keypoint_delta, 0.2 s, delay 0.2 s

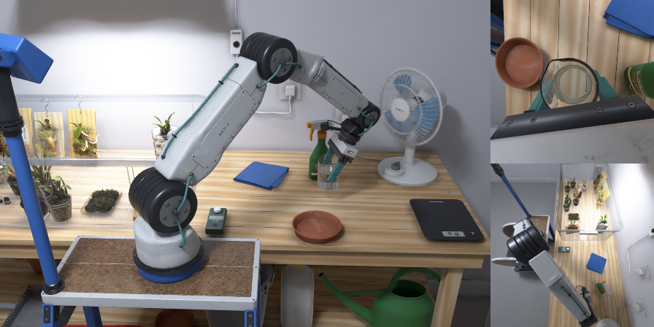R 247 756 1374, -45 89 -5, -17 -3 98, 69. Camera 873, -1 46 89, 100 2 0

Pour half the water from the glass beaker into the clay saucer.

R481483498519501518505501430
